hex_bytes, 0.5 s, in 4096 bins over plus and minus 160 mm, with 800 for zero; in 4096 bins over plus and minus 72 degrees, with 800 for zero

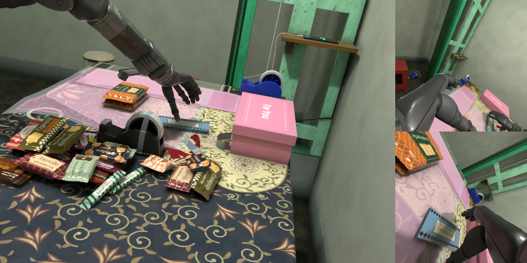R 14 418 1097, 48 88 -1, 26 -13 96, 96, tips 15 -12 123, 21 106 124, 4 106 125, -13 107 122, -28 104 102. L -363 97 1434, 68 43 -60, -67 3 -74, 96, tips 15 12 123, 21 -106 124, 4 -106 125, -13 -107 122, -28 -104 102. Camera 480, 5 40 91, 99 -13 0

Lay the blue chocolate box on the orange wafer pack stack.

85B83E9587F578D7100008008008008008008008008008008008008008008008008018018027FF800800000800800800800800800800800800800800800800800800
